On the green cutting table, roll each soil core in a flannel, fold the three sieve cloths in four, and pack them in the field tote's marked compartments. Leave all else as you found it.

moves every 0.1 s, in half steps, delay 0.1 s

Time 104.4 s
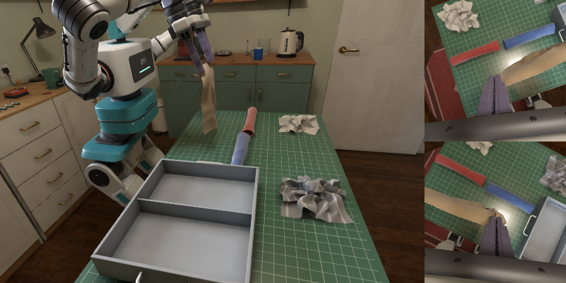C530 R486549455532595503509500400002e431499387 L494549501529595487458500409002e478510581

R456524511498500510500 L454524510504500510500e498502504
R477514505 L476514506
hold
hold
R500502500
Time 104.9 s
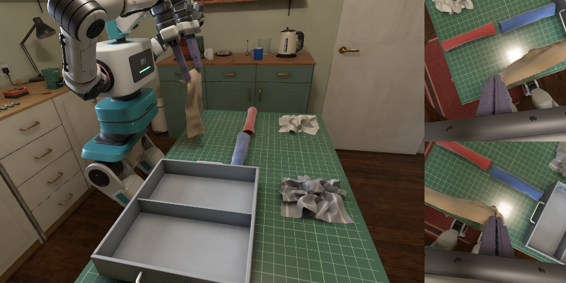C530 R475554458526597503509500400002e430498387 L483554504523597489458500409002e477510583

hold
hold
hold
hold
hold
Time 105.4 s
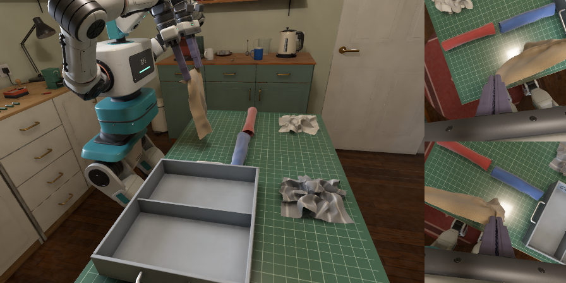C530 R475554458526597503509500400002e430498387 L483554504523597489458500409002e477510583

hold
hold
hold
hold
hold
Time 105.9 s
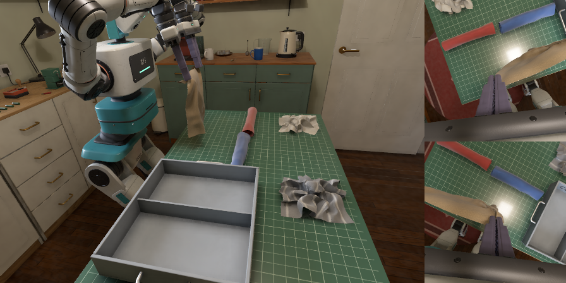C530 R475554458526597503509500400002e430498387 L483554504523597489458500409002e477510583

hold
hold
hold
hold
hold
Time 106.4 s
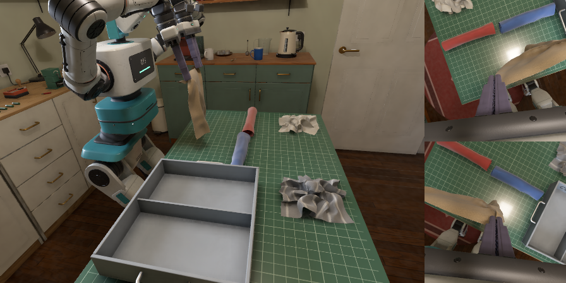C530 R475554458526597503509500400002e430498387 L483554504523597489458500409002e477510583

hold
hold
hold
hold
hold
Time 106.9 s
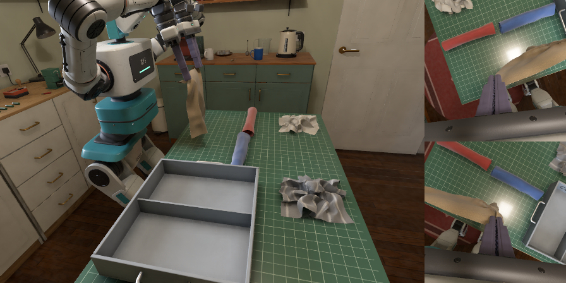C530 R475554458526597503509500400002e430498387 L483554504523597489458500409002e477510583

hold
hold
hold
hold
hold
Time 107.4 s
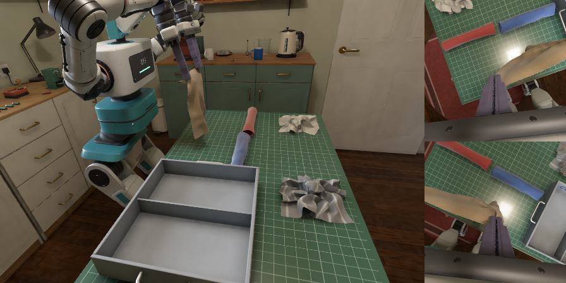C530 R475554458526597503509500400002e430498387 L483554504523597489458500409002e477510583

hold
hold
hold
hold
hold
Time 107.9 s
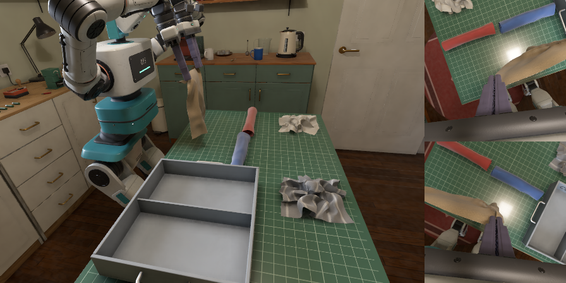C530 R475554458526597503509500400002e430498387 L483554504523597489458500409002e477510583

hold
hold
hold
hold
hold
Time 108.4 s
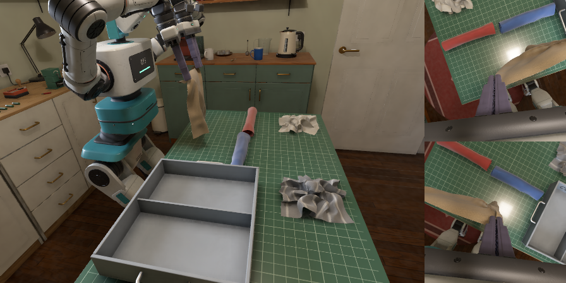C530 R475554458526597503509500400002e430498387 L483554504523597489458500409002e477510583

hold
hold
hold
hold
hold
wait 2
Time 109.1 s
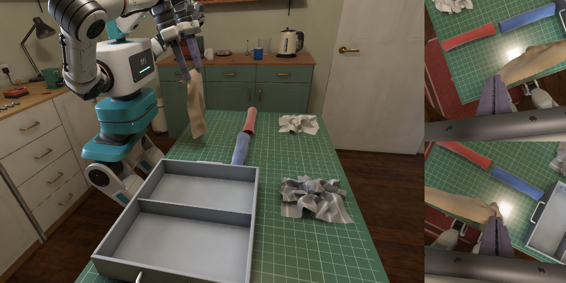C530 R475554458526597503509500400002e430498387 L483554504523597489458500409002e477510583

hold
hold
hold
R494502511500500503500 L493504513503500503500
R486506526498500507500 L486508526503500506500
R479512542498500513500 L480512543504500510500
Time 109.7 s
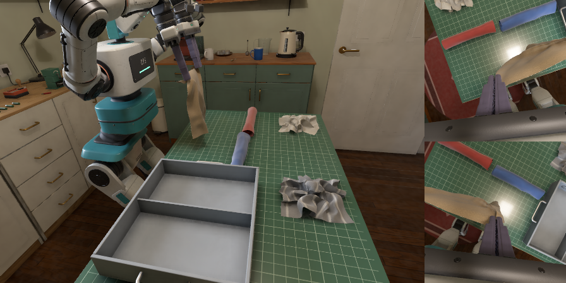C530 R474554460524597503510500400002e431498388 L482554505522597490458500409002e477510583

R474516552500500514500 L477516554507500513500
R482520550500502511500 L483520552507500513500
R493522545500500508500 L492522546505500509500
R506526536500500506500 L507524537
R519528526 L520526527
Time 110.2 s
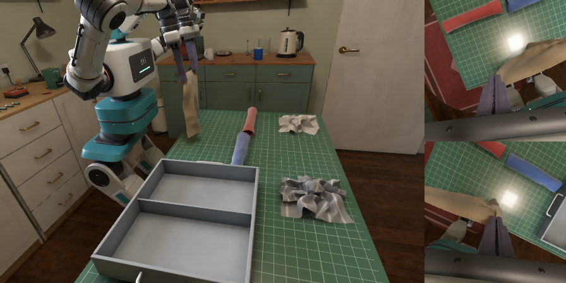C530 R470559472515599502509500400002e439495398 L478559517513599493458500409002e475516593

R535530519500500497500 L533530521e494520525
R546532514500500494500 L545532515499500496500
R551532510500500494500 L549530511497500494500
R552532509502500493500 L551530510499500493500
R552532506500500492500 L554530507497500491500
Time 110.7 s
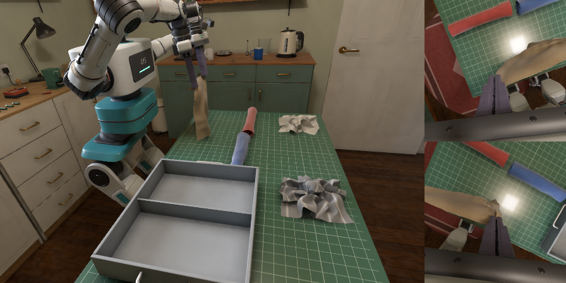C530 R481568478516599502509500400002e446498404 L489568523515599493458500409002e474523599

R554530504500500492500 L555530506496500493500
R556530505500500492500 L556530505496500493500
R561530500500500492500e514512512 L558530503497500491500
R561528500502500490500 L559528502496500490500
R559528499500500489500 L561526500496500490500e500514506
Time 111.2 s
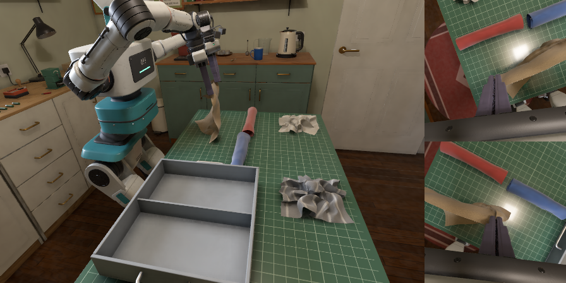C530 R496576479523597503509500400002e451502408 L504576525521597490458500409002e474530602

R561528498500500489500 L562526499496500490500e501510501
R562526496500500489500 L561524498496500490500
R562524493500500492500 L560522496496500490500
R562520493500500492500 L561518495496500490500
R561518492500500489500 L560518493496500493500
